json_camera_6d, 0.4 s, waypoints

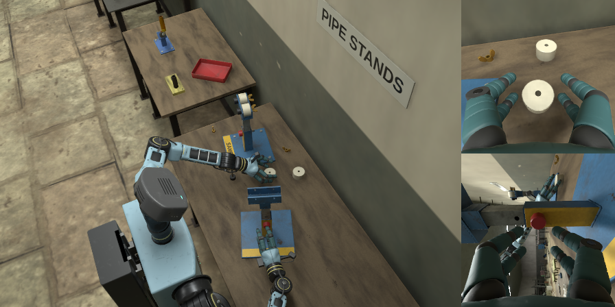R 125 310 1667, -24 -73 64, 8 64 77, 41, tips 18 -29 131, 19 28 131, -19 29 131, -19 -28 131. L 177 78 1957, 87 20 44, 14 76 -64, 67, tips 18 42 131, 19 -41 131, -19 -42 131, -19 42 131. Base. Camera 2375, -8 -63 -77
{"right": {"position": [0.125, 0.310, 1.667], "rotation": [0.968, -0.232, 0.090, 0.082, 0.638, 0.765], "gripper": 0.041, "thumb": [0.018, -0.029, 0.131], "index": [0.019, 0.028, 0.131], "middle": [-0.019, 0.029, 0.131], "ring": [-0.019, -0.028, 0.131]}, "left": {"position": [0.177, 0.078, 1.957], "rotation": [0.465, -0.620, -0.632, 0.144, 0.757, -0.637], "gripper": 0.067, "thumb": [0.018, 0.042, 0.131], "index": [0.019, -0.041, 0.131], "middle": [-0.019, -0.042, 0.131], "ring": [-0.019, 0.042, 0.131]}, "base": [0.000, 0.000, 0.000]}

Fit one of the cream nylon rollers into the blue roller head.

{"right": {"position": [0.125, 0.311, 1.667], "rotation": [0.968, -0.233, 0.090, 0.082, 0.636, 0.767], "gripper": 0.041, "thumb": [0.019, -0.029, 0.131], "index": [0.019, 0.028, 0.131], "middle": [-0.019, 0.029, 0.131], "ring": [-0.019, -0.028, 0.131]}, "left": {"position": [0.181, 0.083, 1.965], "rotation": [0.466, -0.620, -0.632, 0.146, 0.758, -0.636], "gripper": 0.067, "thumb": [0.018, 0.042, 0.131], "index": [0.019, -0.041, 0.131], "middle": [-0.019, -0.042, 0.131], "ring": [-0.019, 0.041, 0.131]}, "base": [0.000, 0.000, 0.000]}
